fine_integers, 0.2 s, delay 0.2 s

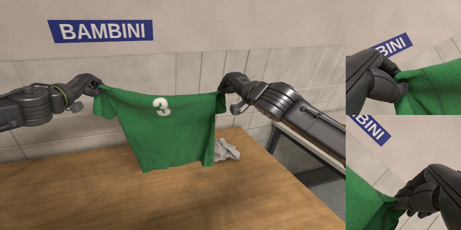R 659 -196 1301, 73 17 -66, 64 19 75, 0, tips 14 37 105, 19 45 106, 3 39 106, -11 38 102, -23 40 92. L 660 196 1305, 66 -38 -65, -67 9 -74, 0, tips 11 -44 100, 15 -50 105, 2 -46 104, -11 -43 102, -23 -45 92. Base. Head -3 30. Camera 145 -5 1510, 86 -5 -50, -5 -100 0
65943,-19636,130095,14981,19620,8563,0,1359,3666,10534,1853,4542,10648,345,3852,10601,-1066,3797,10239,-2316,4007,9156,65965,19641,130470,-15791,20572,-11115,0,1102,-4404,10023,1501,-4982,10544,230,-4568,10420,-1063,-4285,10223,-2284,-4452,9167,0,0,0,-522,5231

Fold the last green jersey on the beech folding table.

67648,-19018,126229,15428,19875,8359,0,1738,7196,8593,1541,2197,9508,445,2854,9996,-1066,3863,10239,-2268,4015,9122,67650,19290,135591,-14531,18979,-9689,0,1602,-6300,8828,1681,-3077,9728,347,-4009,10180,-1063,-4185,10223,-2284,-4352,9167,4,-6,0,-528,5235
